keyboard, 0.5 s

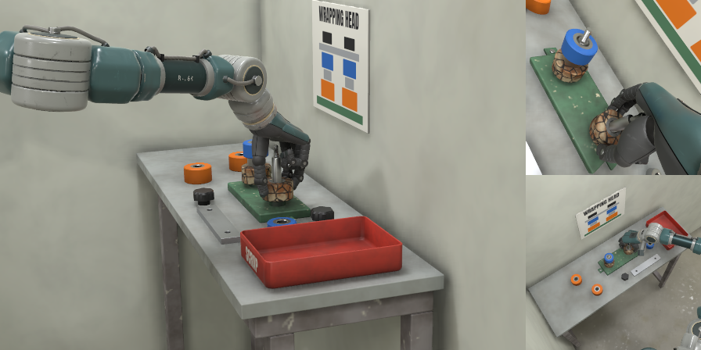R 13 404 1415, -1 100 -1, 68 1 73, 47, tips 15 14 125, 24 76 126, 6 77 126, -10 40 63, -21 39 57. Base. Camera 455, -1 26 96, 100 3 0

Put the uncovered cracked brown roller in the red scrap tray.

> r88 s2 x15 thumb 0 1 0 index 0 -2 0 middle 1 -3 0 ring 0 0 -4 little 1 0 -2
